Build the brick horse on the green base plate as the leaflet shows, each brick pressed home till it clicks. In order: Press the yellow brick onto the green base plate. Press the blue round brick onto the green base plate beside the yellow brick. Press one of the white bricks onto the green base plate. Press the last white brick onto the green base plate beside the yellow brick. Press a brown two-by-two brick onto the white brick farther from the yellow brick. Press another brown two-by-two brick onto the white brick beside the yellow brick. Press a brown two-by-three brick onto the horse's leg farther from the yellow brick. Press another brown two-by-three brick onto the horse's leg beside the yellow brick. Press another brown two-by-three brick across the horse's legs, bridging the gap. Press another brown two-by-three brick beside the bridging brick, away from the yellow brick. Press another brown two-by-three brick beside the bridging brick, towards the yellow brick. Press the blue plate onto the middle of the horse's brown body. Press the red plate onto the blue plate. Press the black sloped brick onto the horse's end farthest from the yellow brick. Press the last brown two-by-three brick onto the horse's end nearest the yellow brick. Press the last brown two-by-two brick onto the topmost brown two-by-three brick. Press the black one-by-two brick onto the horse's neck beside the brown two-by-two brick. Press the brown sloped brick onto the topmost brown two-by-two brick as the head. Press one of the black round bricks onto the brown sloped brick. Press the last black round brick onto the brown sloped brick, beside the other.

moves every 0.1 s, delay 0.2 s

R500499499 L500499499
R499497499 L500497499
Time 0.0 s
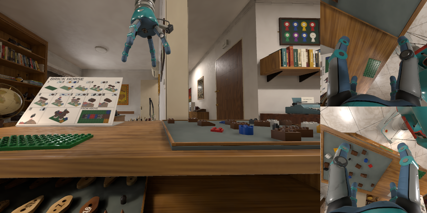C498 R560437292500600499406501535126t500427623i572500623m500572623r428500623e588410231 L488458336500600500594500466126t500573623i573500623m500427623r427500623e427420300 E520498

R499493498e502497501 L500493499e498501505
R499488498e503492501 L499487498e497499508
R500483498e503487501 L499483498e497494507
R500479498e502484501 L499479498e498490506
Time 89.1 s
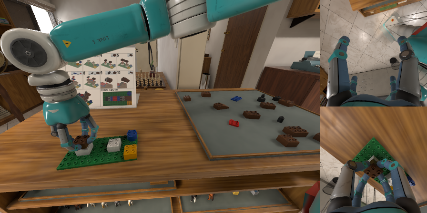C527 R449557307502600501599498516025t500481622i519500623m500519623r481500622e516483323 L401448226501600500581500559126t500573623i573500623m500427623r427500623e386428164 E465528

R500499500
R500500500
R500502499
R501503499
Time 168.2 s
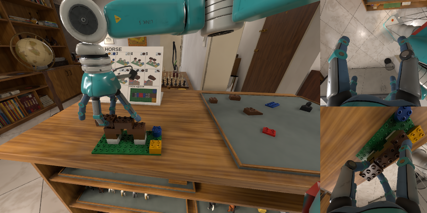C527 R466546316500600500498500400025t500481622i581500620m500519622r425500622e536482334 L401447226501600500581500559126t500573623i573500623m500427623r427500623e386428165 E465528

hold
hold
R501499499
hold
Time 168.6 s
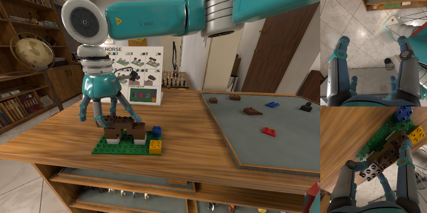C527 R466546316500600500498500400025t500481622i581500620m500519622r425500622e536482334 L401447226501600500581500559126t500573623i573500623m500427623r427500623e386428165 E465528

hold
hold
hold
hold
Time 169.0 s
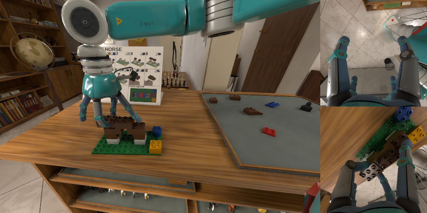C527 R467546316499600500498500400025t500481622i581500620m500519622r425500622e537482334 L401447226501600500581500559126t500573623i573500623m500427623r427500623e386428165 E465528

R501499499
hold
hold
R501501499
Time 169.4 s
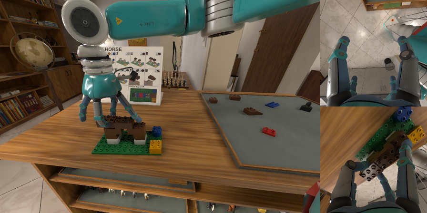C527 R467546316500600500498500400025t500481622i581500620m500519622r425500622e537482334 L401447226501600500581500559126t500573623i573500623m500427623r427500623e386428165 E465528

R501503499
R501506499
R501510500
R501512500
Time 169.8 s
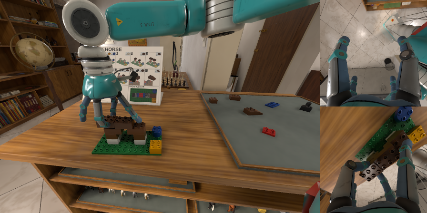C527 R467546316499600500498500400025t500481622i581500620m500519622r425500622e537483334 L401447226501600500581500559126t500573623i573500623m500427623r427500623e386428165 E465528

R501512499500500499500
Rt500528481m500461469
R501510500
R501504500
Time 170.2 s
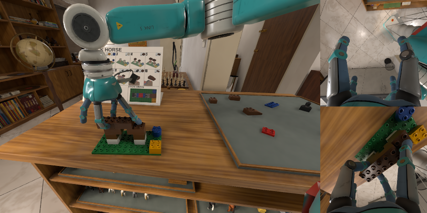C527 R466548316499600500498500400024t500480622i581500620m500518621r425500622e536483335 L401447226501600500581500559126t500573623i573500623m500427623r427500623e386428165 E465528

R501499500
R501499500
R501499500
hold
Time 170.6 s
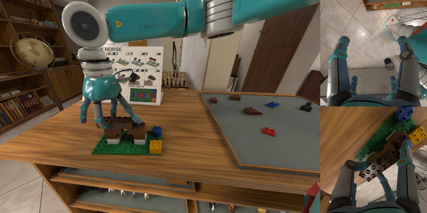C527 R467547316500600500498500400025t500480622i581500620m500518622r425500622e536483334 L401447226501600500581500559126t500573623i573500623m500427623r427500623e386428165 E465528

hold
Rt500523487i503500498m500469479
Rt500508497i501500499m500488495
Rt500499500i501500500m500500501
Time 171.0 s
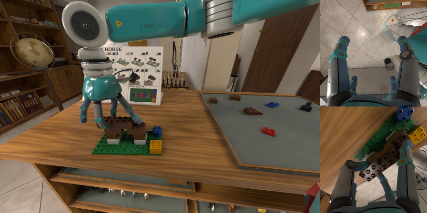C527 R467547316500600500498500400025t500480622i581500620m500518622r425500622e536483334 L401447226501600500581500559126t500573623i573500623m500427623r427500623e386428165 E465528

Rt500498500m500502500
Rt500497500m500503500
Rt500496499m500503499
Rt500494500i508500495m500507500r490500495
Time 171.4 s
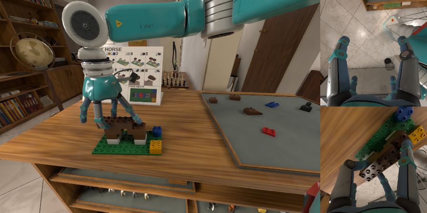C527 R467547316500600500498500400030t500477622i581500620m500521622r425500622e536483334 L401447226501600500581500559126t500573623i573500623m500427623r427500623e386428165 E465528

Rt500496501i511500492r486500492
Rm500505501
R500494499i509500493r489500493
R501488500i506500495r492500495
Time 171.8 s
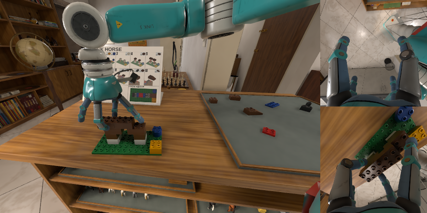C527 R467547316500600500498500400041t500472623i590500614m500527622r414500616e536483334 L401447226501600500581500559126t500573623i573500623m500427623r427500623e386428165 E465528

R503479501r493500495
R507472503i502500498r496500496
R521472511500501500500
R537477520i502500498
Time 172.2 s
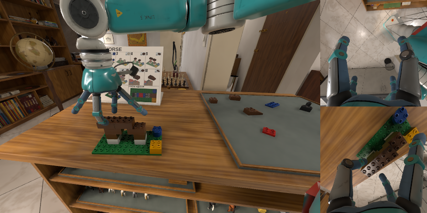C527 R468540317500600500498500400042t500472623i594500610m500528623r405500610e538479335 L401447226501600500581500559126t500573623i573500623m500427623r427500623e386428165 E465528

R547485525500502500500i503500497
R549492526500503500500r498500498
R549498527r498500498
R549500527500502499500r498500498
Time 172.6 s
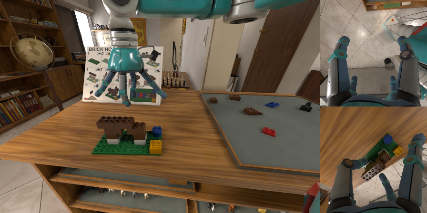C527 R486533327500600500494500400042t500472623i594500610m500528623r408500612e557474339 L401447226501600500581500559126t500573623i573500623m500427623r427500623e386428165 E465528

R549501527500503500500r496500496
R549502527500503500500
R550503527500503499500
R549504527501504499500
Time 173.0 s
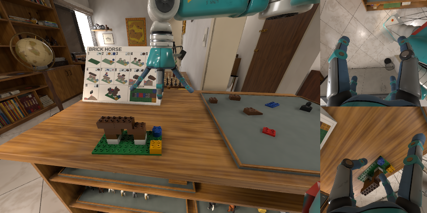C527 R507534339500600500491500400042t500472623i594500610m500528623r408500612e579472338 L401447226501600500581499559126t500573623i573500623m500427623r427500623e386428165 E465528

R548504527501504500500e540488485
R548504527500503500500
R549504527500503500500
R549505527500504500500
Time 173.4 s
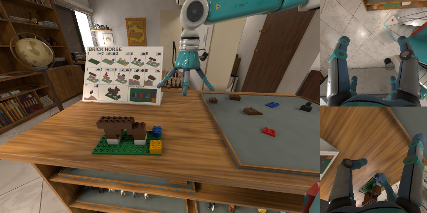C527 R528536351500600500486500401042t500472623i594500610m500528623r408500612e596467332 L401447226501600500581500559126t500573623i573500623m500427623r427500623e386428165 E465528

R549504527500504500500
R549504528500503500500
R549504527500503500500
R549503527501503499500
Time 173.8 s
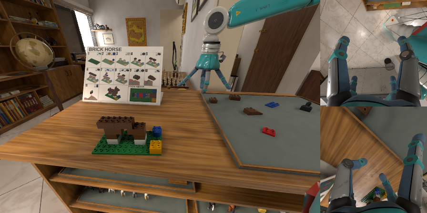C527 R549539363500600500480499402042t500472623i594500610m500528623r408500612e608465325 L401447226501600500581500559126t500573623i573500623m500427623r427500623e386428165 E465528

R548502527501503499500
R549502527500503500500
R549502528500503500500
R549502528501503500500
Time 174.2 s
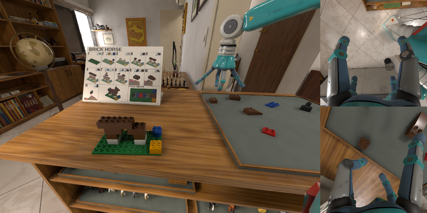C527 R570540375500600500476500403042t500472623i594500610m500528623r408500612e613463321 L401447226501600500581499559126t500573623i573500623m500427623r427500623e386428165 E465528

R549502527500503500500
R548504526500503500500
R541508523
R533512518501501499500
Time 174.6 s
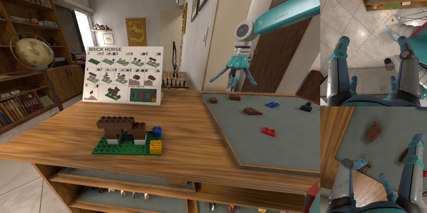C527 R591542387499600499472499404042t500472623i594500610m500528623r408500612e612466322 L401447226501600500581499559126t500573623i573500623m500427623r427500623e386428165 E465528

R522514512501501499500
R512514506
R505510502
R502505501
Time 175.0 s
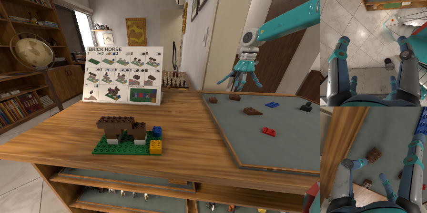C527 R601548393500600500470500404042t500472623i594500610m500528623r408500612e610472324 L401447226501600500581500559126t500573623i573500623m500427623r427500623e386428165 E465528

hold
hold
R500499499
hold
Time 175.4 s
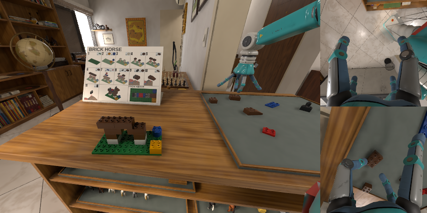C527 R602550393500600500470500404042t500472623i594500610m500528623r408500612e609473325 L401447226501600500581500559126t500573623i573500623m500427623r427500623e386428165 E465528

R500500500
R498510501500498500500
R495519502500495500500
R497521502
R499517501
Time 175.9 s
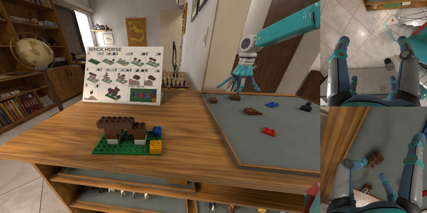C527 R601553394500600500473500404042t500472623i594500610m500528623r408500612e608475325 L401447226501600500581500559126t500573623i573500623m500427623r427500623e386428165 E465528

R500511500e495505503
R500506499500500500500
R500502500
hold
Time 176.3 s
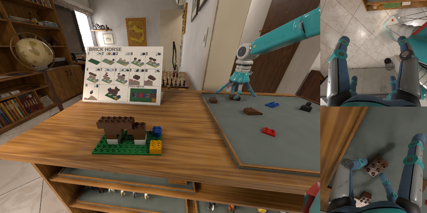C527 R600560394500600500475500403042t500472623i594500610m500528623r408500612e605479327 L401447226501600500581500559126t500573623i573500623m500427623r427500623e386428165 E465528

hold
hold
Rt500505500i502500498m500496500
hold
Rt500505500m500495500
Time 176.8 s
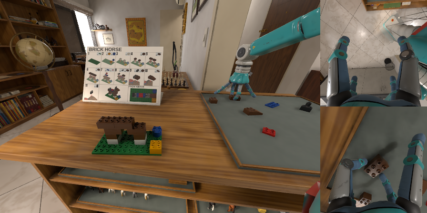C527 R600560394500600500475500403041t500473623i594500610m500528623r408500612e605479327 L401447226501600500581500559126t500573623i573500623m500427623r427500623e386428165 E465528

Rt500505500m500495500
Rt500505500m500495500
Rt500505500m500495500
Rt500505498m500493497
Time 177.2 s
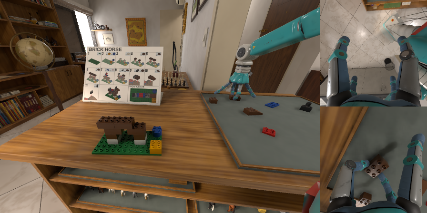C527 R600560394500600500475500403030t500479623i594500611m500522623r408500612e605479327 L401447226501600500581500559126t500573623i573500623m500427623r427500623e386428165 E465528

Rt500516491i500500499m500476487r498500498
R500499499t500526482i498500502m500463473r501500501
Rt500529479i495500504m500461468r503500503
R500497499t500528480i495500504m500460468r504500503
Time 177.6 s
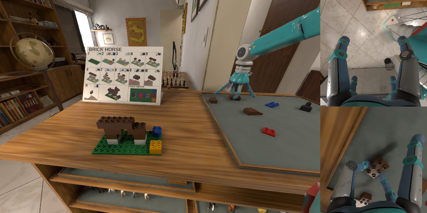C527 R600560394500600500475500403025t500482622i592500612m500521622r409500613e605479327 L401447226501600500581500559126t500573623i573500623m500427623r427500623e386428165 E465528

R500494500t500527481i495500503r504500503
R500488500i496500503r504500503
R500480499i497500502r504500503
R495472496i496500503r502500502
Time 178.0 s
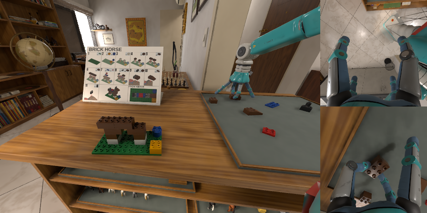C527 R600558394500600500475500403025t500483622i586500617m500521622r413500616e606478327 L401447226501600500581500559126t500573623i573500623m500427623r427500623e386428165 E465528

R486466490500499500500i498500501
R476469482500498500500
R465478475500498500500
R458487470500498500500
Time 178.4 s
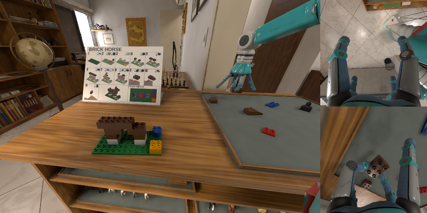C527 R594546390500600500476500403025t500483622i582500619m500521622r416500618e611469323 L401447226501600500581500559126t500573623i573500623m500427623r427500623e386428165 E465528

R456492469500498501500
R456495468499497501500
R455494468499497500500
R455492469500497500500
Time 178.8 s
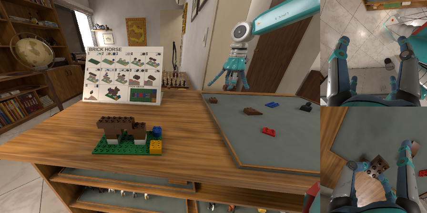C527 R576542377500600500479500402025t500483622i580500621m500521622r417500619e614463320 L401447226501600500581500559126t500573623i573500623m500427623r427500623e386428165 E465528

R456490470500497500500
R457490469499497500500
R456489469499497501500e488498509
R456488469499497501500e485499511
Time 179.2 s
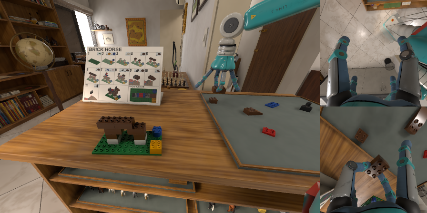C527 R557539364501600500484500401025t500483622i580500621m500521622r417500619e612463322 L401447226501600500581500559126t500573623i573500623m500427623r427500623e386428165 E465528

R456487470500497500500e483504513
R457488470500497500500
R457488469500497500500
R457489469500497500500
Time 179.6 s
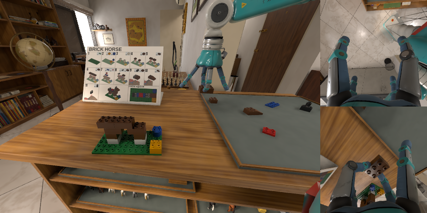C527 R538534351500600500488500401025t500483622i580500621m500521622r417500619e604464327 L401447226501600500581500559126t500573623i573500623m500427623r427500623e386428165 E465528

R456489469499497501500
R456491469499497501500t500526482m500460467r499500499
R456492469499497500500
R456494469500497500500e455505514
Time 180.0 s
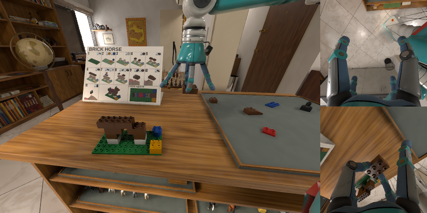C527 R519530337500600500493500400025t500483622i580500621m500521622r417500619e591467334 L401447226501600500581500559126t500573623i573500623m500427623r427500623e386428165 E465528

R456497469500497500500
R457501470
R459505472500498501500
R466510475
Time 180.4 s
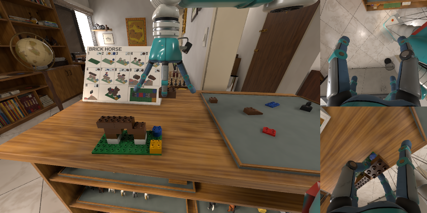C527 R500529324500600500496500400025t500483622i580500621m500521622r420500620e570470339 L401447226501600500581500559126t500573623i573500623m500427623r427500623e386428165 E465528

R475516481500499500500
R485518488
R494516495
R499511498
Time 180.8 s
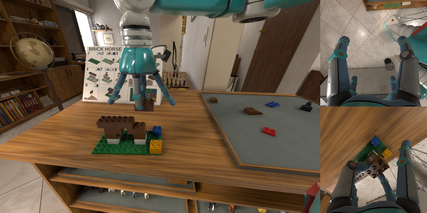C527 R488535316501600500498500400025t500483622i580500621m500521622r420500620e556475339 L401447226501600500581500559126t500573623i573500623m500427623r427500623e386428165 E465528

R500506500
hold
R500500499
hold
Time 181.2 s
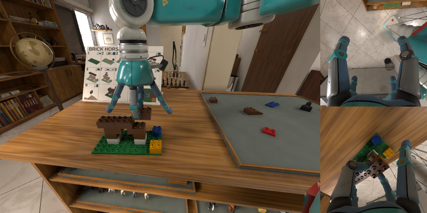C527 R488539316500600500498500400025t500483622i580500621m500521622r420500620e556478339 L401447226501600500581500559126t500573623i573500623m500427623r427500623e386428165 E465528

hold
R501499500
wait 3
Rt500526483i507500495r493500495
hold
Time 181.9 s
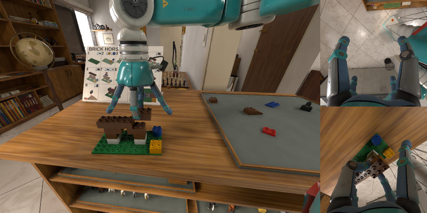C527 R488539316500600500498500400025t500483622i580500620m500521622r419500620e556478339 L401447226501600500581500559126t500573623i573500623m500427623r427500623e386428165 E465528

hold
Ri507500495r493500495
Ri507500495r493500495
hold
Ri507500495r493500495
hold
